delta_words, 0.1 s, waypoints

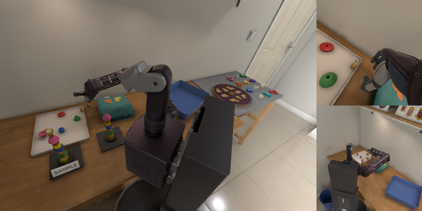R -392 596 688, -16 98 -11, -50 1 87, 28, tips 12 12 90, 13 67 91, 6 37 62, -9 34 56, -18 33 50. Base. Camera 656, 6 63 77, 100 -10 0

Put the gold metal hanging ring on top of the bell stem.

R left 9 down 9 cw 2 open 1t500500500m500500499r500500500l500500500 B501500500
